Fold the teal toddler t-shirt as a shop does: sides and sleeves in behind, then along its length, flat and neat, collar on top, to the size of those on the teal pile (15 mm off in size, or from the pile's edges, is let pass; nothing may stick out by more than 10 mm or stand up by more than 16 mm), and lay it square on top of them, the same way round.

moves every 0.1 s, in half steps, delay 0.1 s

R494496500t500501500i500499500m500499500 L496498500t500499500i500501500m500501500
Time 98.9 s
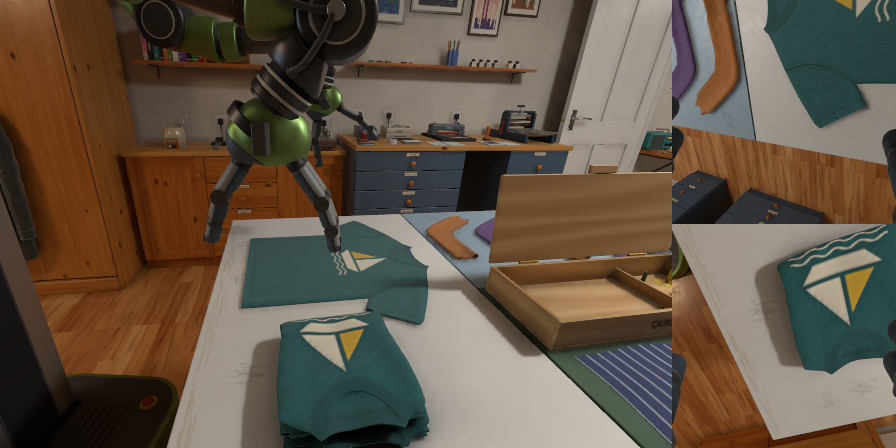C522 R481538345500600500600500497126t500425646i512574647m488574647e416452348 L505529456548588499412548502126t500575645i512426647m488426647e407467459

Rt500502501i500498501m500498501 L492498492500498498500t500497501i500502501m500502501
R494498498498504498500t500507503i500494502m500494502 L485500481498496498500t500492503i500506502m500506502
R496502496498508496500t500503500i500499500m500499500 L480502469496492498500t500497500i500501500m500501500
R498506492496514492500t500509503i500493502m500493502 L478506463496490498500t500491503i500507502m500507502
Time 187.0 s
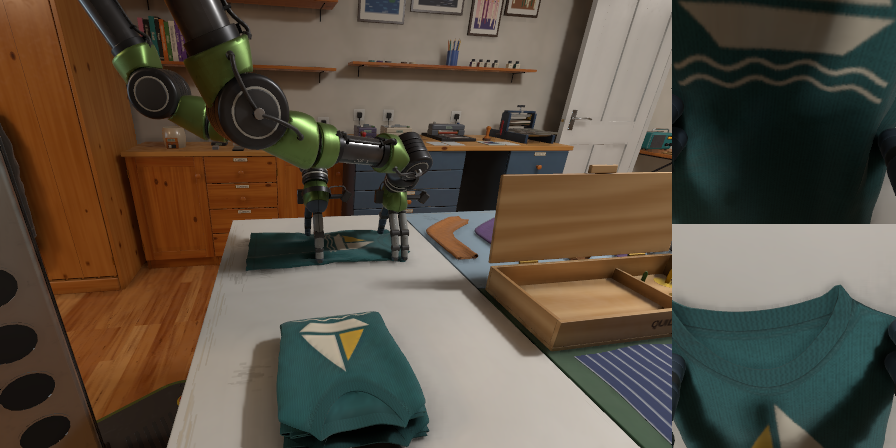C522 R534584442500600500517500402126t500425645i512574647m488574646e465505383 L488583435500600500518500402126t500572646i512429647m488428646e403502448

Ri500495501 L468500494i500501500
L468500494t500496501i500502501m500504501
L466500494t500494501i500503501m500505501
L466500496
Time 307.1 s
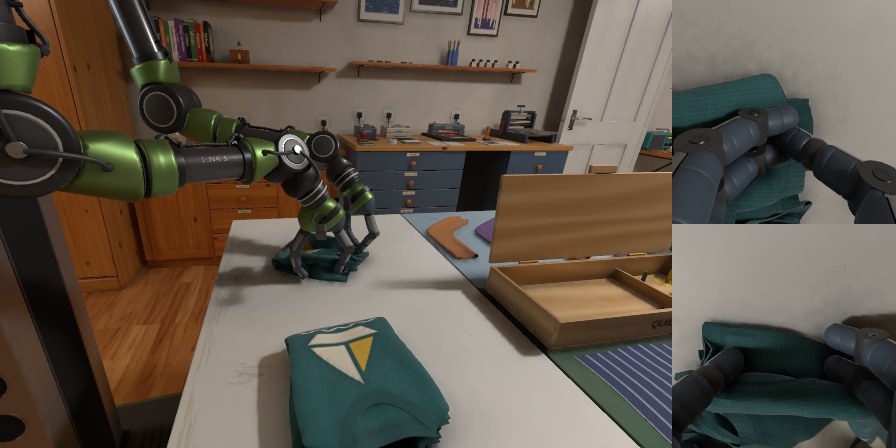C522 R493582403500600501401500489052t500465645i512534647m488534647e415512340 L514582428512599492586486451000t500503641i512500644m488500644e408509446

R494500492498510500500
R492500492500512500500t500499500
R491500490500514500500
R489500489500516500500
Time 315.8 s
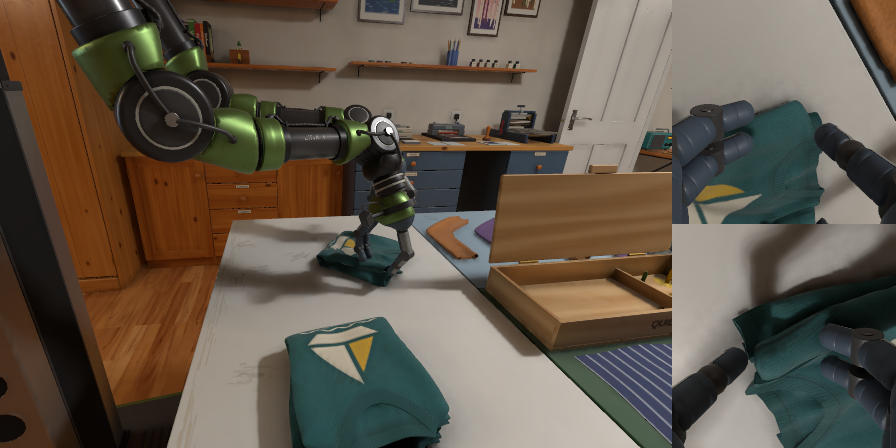C522 R522577403488599510426485566047t500467646i512531647m488531647e445506360 L537566448521597485579474445039t500529645i512472647m488472646e426502453

hold
hold
hold
R498498498
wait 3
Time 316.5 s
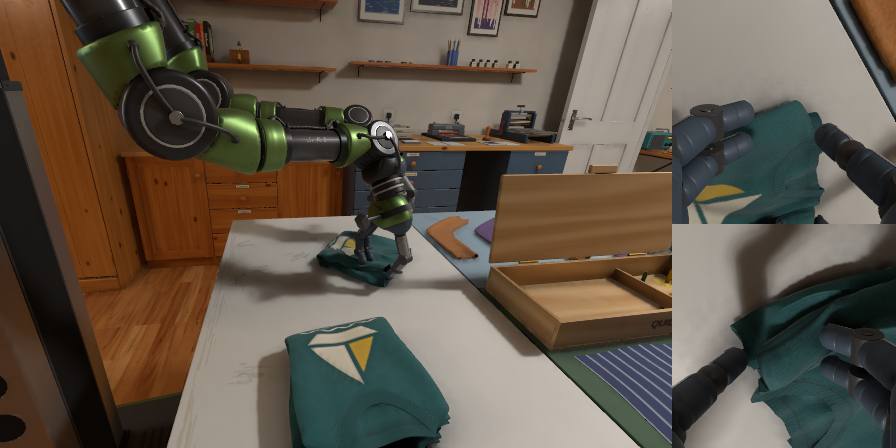C522 R522579403490599510430486570047t500467646i512531647m488531647e445506361 L537566448521597485579474445039t500529645i512472647m488472646e426502453

Rt500503499i500498500m500497499
Rt500508498i500495499m500494498
Rt500511497i500492498m500491498
Rt500510498i500492499m500492499
Rt500508498i500493499m500493499
Rt500506499i500494499m500494499
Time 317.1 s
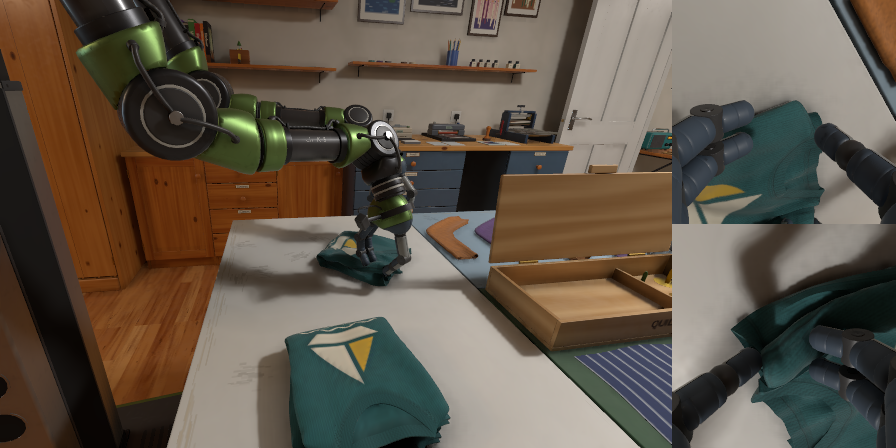C522 R522579403490599510430486570028t500478643i512523645m488522645e445506361 L537566448521597485579474445039t500529645i512472647m488472646e426502453

Rt500506499i500494499m500494499
Rt500504500m500496500
Rt500504500i500496500m500496500
Rt500503500i500496500m500496500
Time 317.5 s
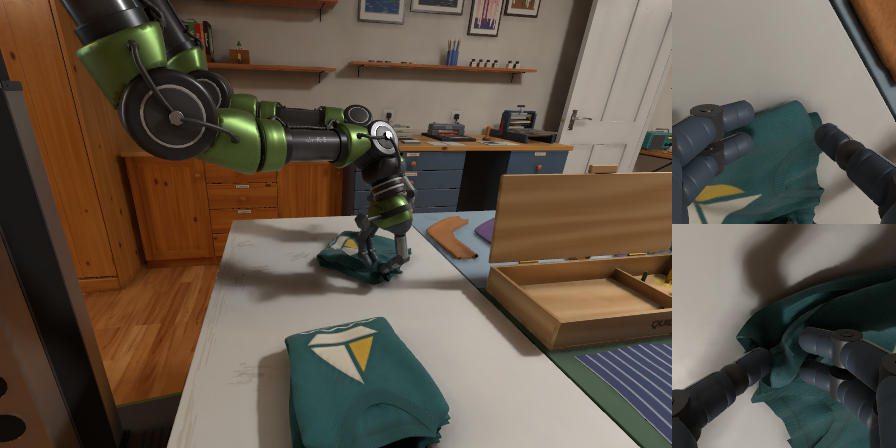C522 R522579403490599510430486570016t500484642i512518644m488517644e445506361 L537566448521597485579474445039t500529645i512472647m488472646e426502453

Rt500504500i500496500m500496500
Rt500504499i500496499m500496499
Rt500504499i500496499m500496499
Rt500503499i500496499
Rt500503500m500497500
Ri500497500
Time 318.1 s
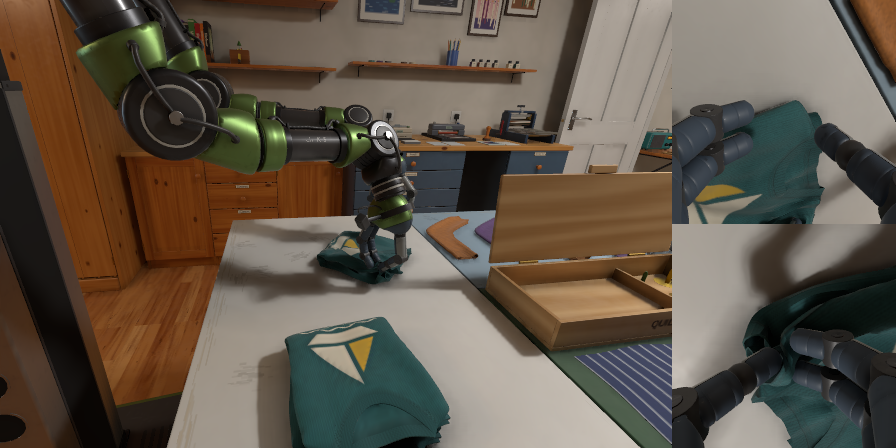C522 R522579403490599510430486570004t500490642i512511644m488511644e445506361 L537566448521597485579474445039t500529645i512472647m488472646e426502453

Rt500502500m500497500
Rt500503499i500497500
Ri500497500m500497499
hold
Rt500503500m500497500
Ri500498500
Ri500497499m500496499
Rt500504499i500496499m500495499
hold
Rt500505498i500496499
Rm500495498
Ri500496499
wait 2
R498494500 L498496500
R498490500i500496498 L500496502502500502500
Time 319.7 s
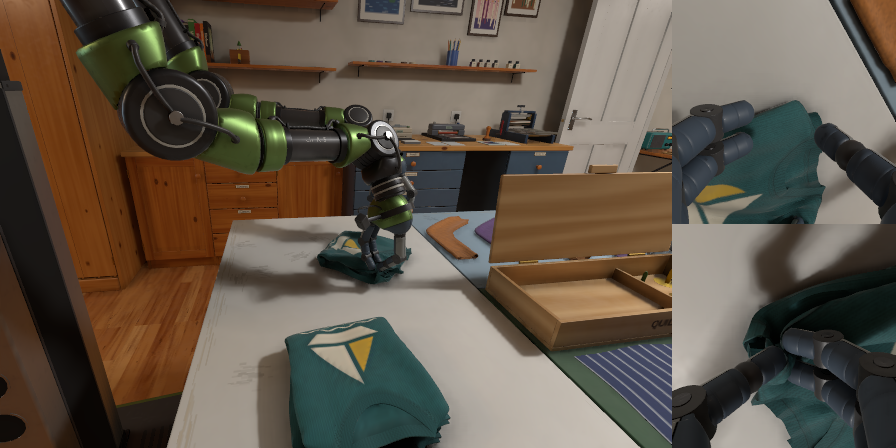C522 R522579403490599510430486570000t500493643i512508645m488508645e445506361 L537566448521597485579474445039t500529645i512472647m488472646e426502453

R498484502502498500500 L502494504
R496480502502496500500 L504494504502500502500
R496476502502494500500 L506494506502500502500
R496474502 L506494506
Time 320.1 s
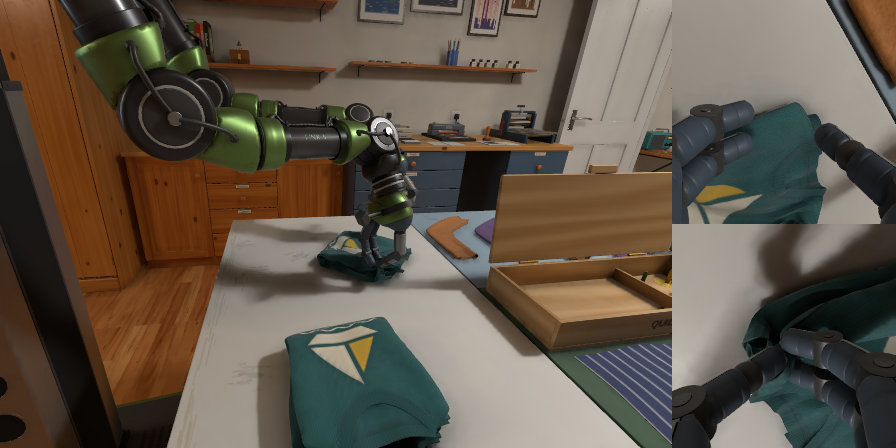C522 R522577403489599510430485570000t500493643i512507645m488508645e445506361 L537566448520597486580475445039t500529645i512472647m488472646e427502453

R494472502502494502500 L506494506502500502500
R494470502502494502500 L506494506502500502500
R492470502502494502500 L506492506502500502500
R492470502500494502500 L506492508502500502500
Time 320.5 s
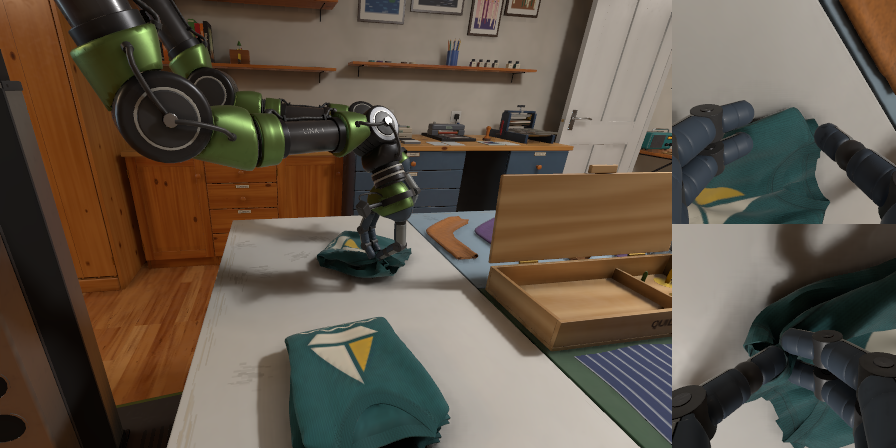C522 R522572404488599511427484567000t500493643i512507645m488507645e444506360 L539565450519597487580477445039t500529645i512472647m488472646e429501454

R492472502 L506494506502500502500
R492472502500496500500 L504494506
R492476502502496500500 L504494504500500502500
R494480502502496500500 L502494504500500502500
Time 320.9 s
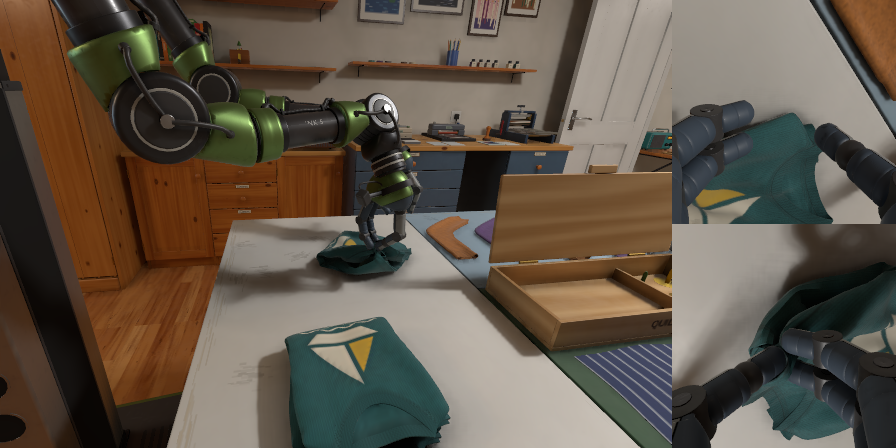C522 R521567404487599511426483565000t500493643i512507645m488507645e443507360 L540564451518598488580478444039t500529645i512472647m488472646e431499454

R496486502
hold
hold
R498498500
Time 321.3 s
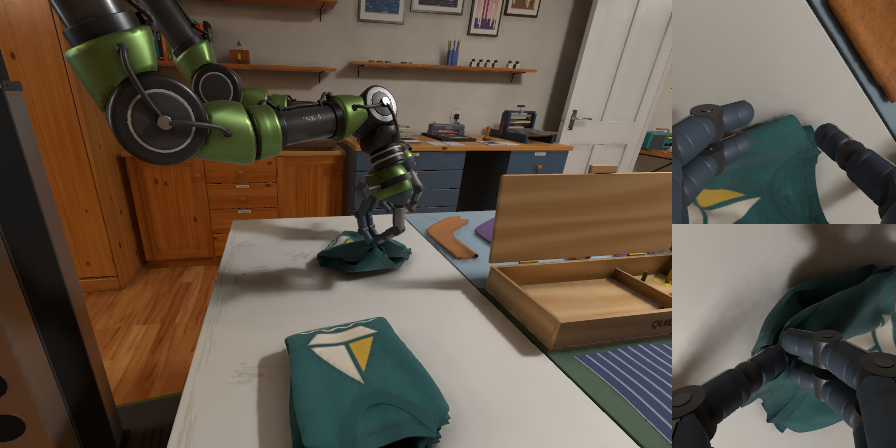C522 R520565404487599511425483563000t500493643i512507645m488507645e443507360 L541564451517598488580479444039t500529645i512472647m488472646e432499455

hold
L498498498t500501500i500499500
L498504492502498502500
L497508486504494504500t500501500m500499500
L497514478504492508500i500499500
L499518476504490508500t500502500i500498500m500498500
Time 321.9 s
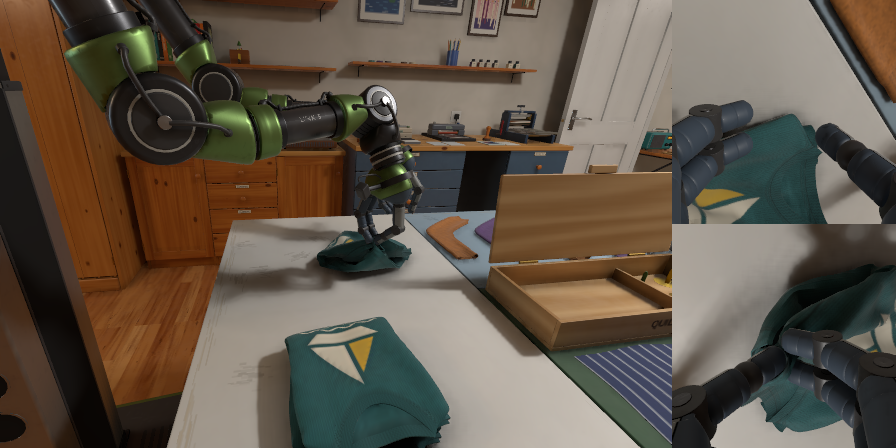C522 R520565405487599511425483563000t500493643i512507645m488507645e443507360 L541565450516598489581481445040t500530645i512472647m488472646e432499454

L496524474505490510500
L496526474507488510500t500502500i500498500m500498500
L496528474507488512500
L498530474507488512500t500502500i500498500m500498500
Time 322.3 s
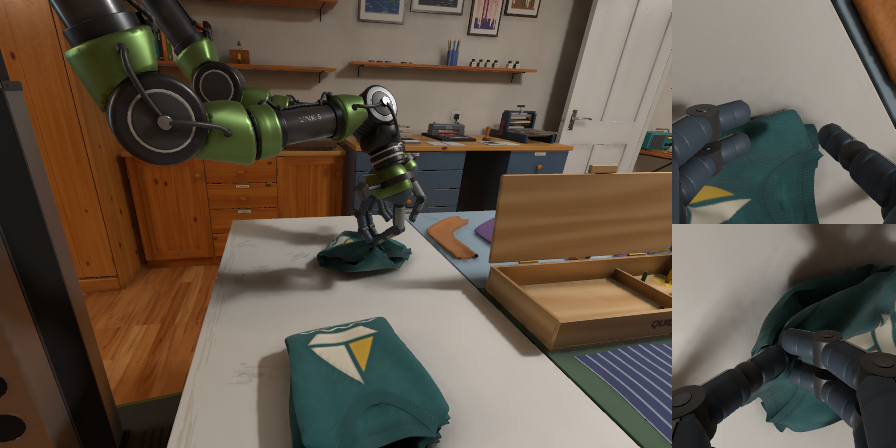C522 R520565405487599511425483563000t500493643i512507645m488507645e443507360 L540569446511599493585487450044t500531645i512470647m488470646e434498452

L497532478507488514500m500498500
L497532480507486512500t500502500i500498500m500498500
L497532486507486512500m500498500
L497532488507486512500
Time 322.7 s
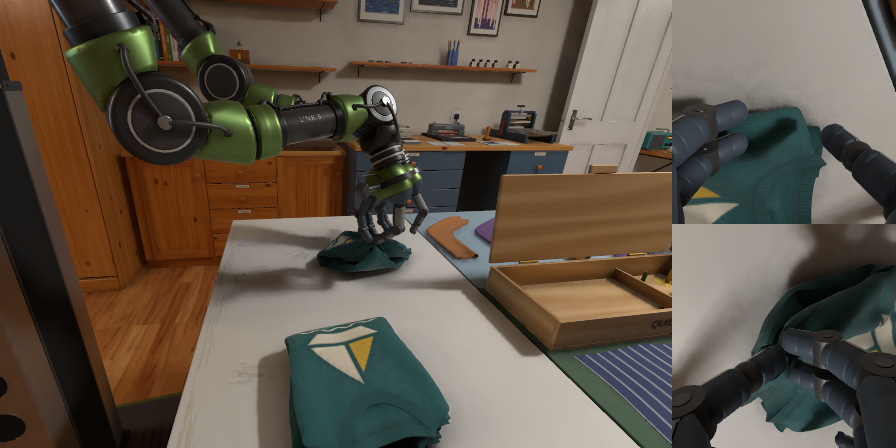C522 R520565405487599511425483563000t500493643i512507645m488507645e443507360 L540575442503600497590496456047t500533645i512468647m488468646e439494449

L500530492507488512500
L500528494507490510500
L498524496506492508500
L496520496504494506500
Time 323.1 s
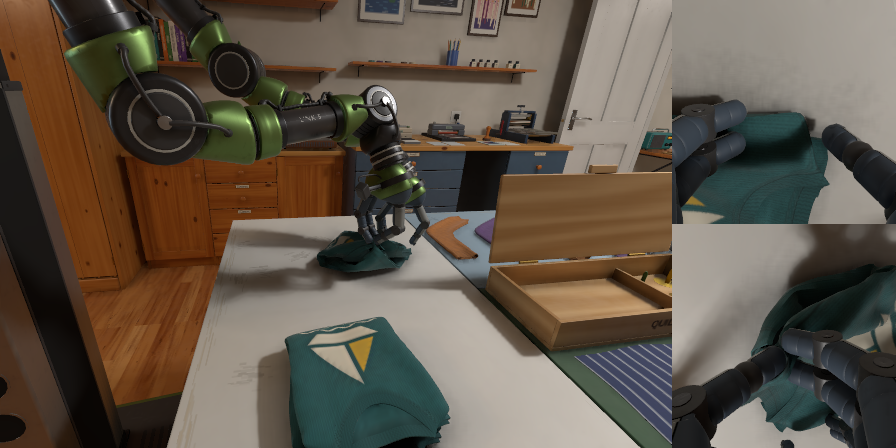C522 R520565405487599511425483563000t500493643i512507645m488507645e443507360 L540581441496600501593504463049t500534645i512468647m488467646e446489447

L496510498502496504500
hold
hold
hold
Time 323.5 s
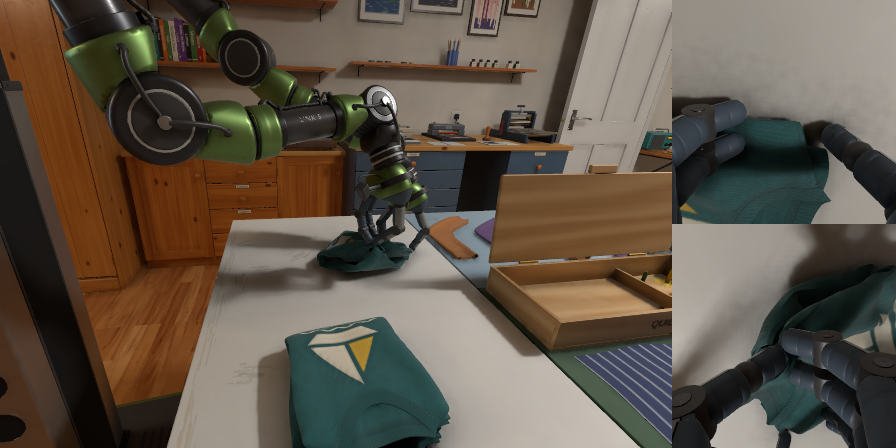C522 R520565404487599511425483563000t500493643i512507645m488507645e443507360 L540583441493600503594507466049t500534645i512468647m488467646e452484446

hold
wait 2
L496502500502500502500m500501501
L496502500502500506500t500498500i500502500m500503500
Lt500497500i500503500
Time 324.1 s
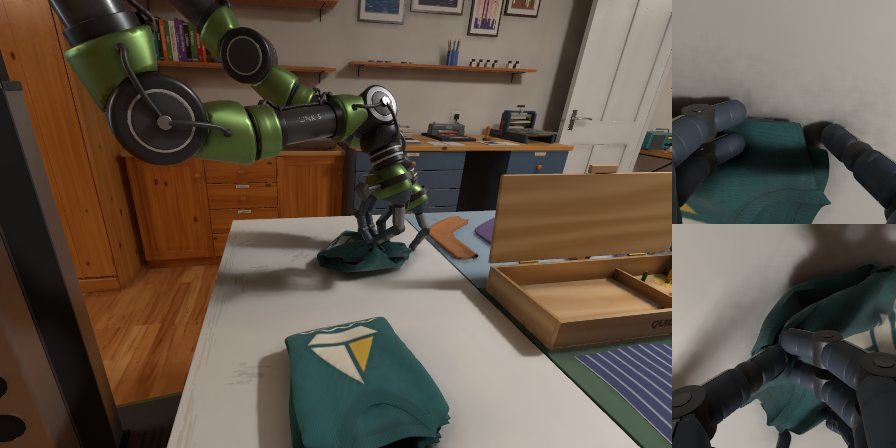C522 R520565405487599511425483563000t500493643i512507645m488507645e443507360 L540583441492600503594508466049t500533645i512468647m488467646e453483446

L492502500t500492499i500506499m500506499
Lt500487497i500510498m500510498
Lt500489498
Lt500505502i500496501m500499501
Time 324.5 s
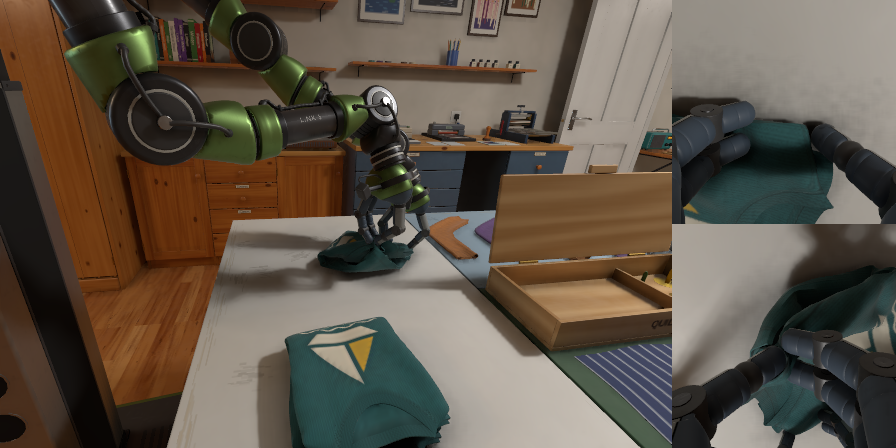C522 R520565404487599512425483563000t500493643i512507645m488507645e443507360 L540584440490599503594510466033t500524643i512475645m488472645e458476446

Lm500496502
Lt500506502i500496501m500498502
Lt500504501m500499502e510488499
Rt500505498 Lt500500501i500501500m500500501
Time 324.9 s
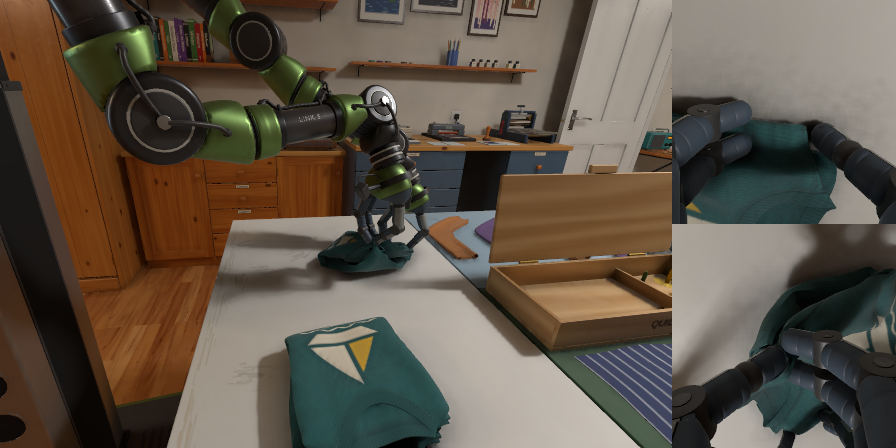C522 R520565404487599511425483563000t500493643i512507645m488507645e443507360 L540583440490599503594510466038t500527645i512471646m488472646e458476446

Lt500496500i500503500m500503500e516480499
Lt500491498i500507499m500506499
Lt500488496i500510498m500510497
Lt500503500i500501500m500503500
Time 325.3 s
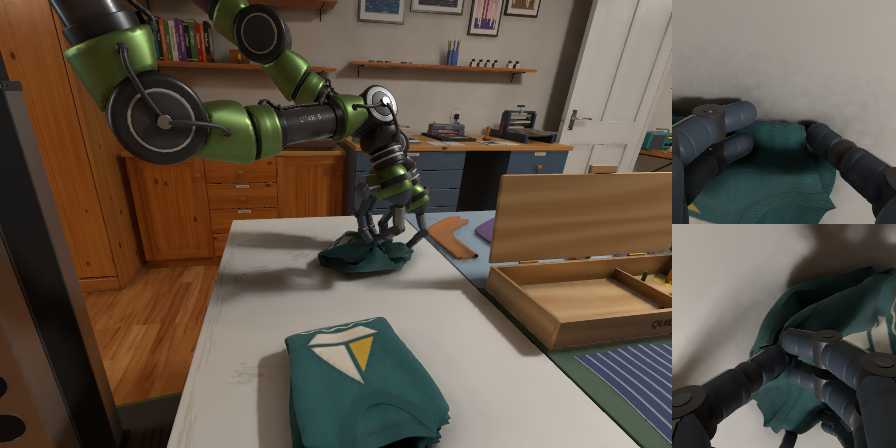C522 R520565404487599512425483563000t500493643i512507645m488507645e443507360 L540584440490599503594510466030t500521644i512476646m488473646e460473446

Lt500507502
Lt500505503i500498502m500501502
Lt500498500i500501500m500500501
Lt500493498i500506499m500504499e488516501
